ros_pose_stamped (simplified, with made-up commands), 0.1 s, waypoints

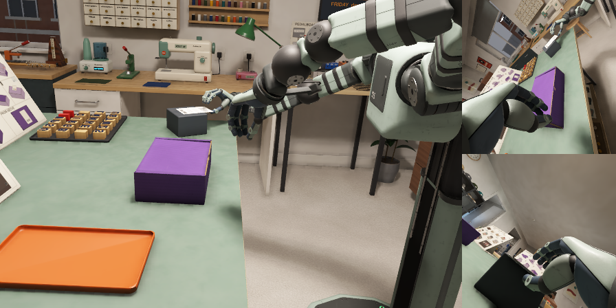R 616 -362 84, 57 69 -45, 38 26 89, 30, tips 13 18 104, 18 60 105, 3 61 105, -10 61 103. L 451 230 184, 9 -11 -99, -70 70 -14, 7, tips 13 -29 105, 17 -49 106, 3 -48 105, -11 -50 102. Base. Camera 415 1037 442, 8 -93 -36, -99 -10 5
right_pose: {position: {x: 0.6163, y: -0.3616, z: 0.0837}, orientation: {x: 0.336, y: 0.782, z: 0.505, w: 0.145}}
right_gripper: {position: 0.0299}
right_thumb: {thumb_x: 0.0127, thumb_y: 0.0181, thumb_z: 0.1040}
right_index: {index_x: 0.0177, index_y: 0.0604, index_z: 0.1052}
right_middle: {middle_x: 0.0034, middle_y: 0.0609, middle_z: 0.1050}
right_ring: {ring_x: -0.0102, ring_y: 0.0614, ring_z: 0.1026}
left_pose: {position: {x: 0.4511, y: 0.2302, z: 0.1843}, orientation: {x: -0.382, y: 0.921, z: -0.067, w: 0.023}}
left_gripper: {position: 0.0067}
left_thumb: {thumb_x: 0.0128, thumb_y: -0.0293, thumb_z: 0.1049}
left_index: {index_x: 0.0173, index_y: -0.0486, index_z: 0.1056}
left_middle: {middle_x: 0.0032, middle_y: -0.0485, middle_z: 0.1055}
left_ring: {ring_x: -0.0106, ring_y: -0.0496, ring_z: 0.1019}
base: {forward: 0.0000, left: 0.0000, turn_left: 0.000}

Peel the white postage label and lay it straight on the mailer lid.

right_pose: {position: {x: 0.6295, y: -0.3527, z: 0.0838}, orientation: {x: 0.337, y: 0.783, z: 0.501, w: 0.145}}
right_gripper: {position: 0.0305}
right_thumb: {thumb_x: 0.0128, thumb_y: 0.0182, thumb_z: 0.1038}
right_index: {index_x: 0.0179, index_y: 0.0611, index_z: 0.1051}
right_middle: {middle_x: 0.0034, middle_y: 0.0610, middle_z: 0.1050}
right_ring: {ring_x: -0.0103, ring_y: 0.0619, ring_z: 0.1025}
left_pose: {position: {x: 0.4505, y: 0.2295, z: 0.1846}, orientation: {x: -0.382, y: 0.921, z: -0.068, w: 0.023}}
left_gripper: {position: 0.0061}
left_thumb: {thumb_x: 0.0130, thumb_y: -0.0293, thumb_z: 0.1049}
left_index: {index_x: 0.0173, index_y: -0.0488, index_z: 0.1057}
left_middle: {middle_x: 0.0032, middle_y: -0.0487, middle_z: 0.1055}
left_ring: {ring_x: -0.0106, ring_y: -0.0507, ring_z: 0.1019}
base: {forward: 0.0003, left: 0.0003, turn_left: 0.000}
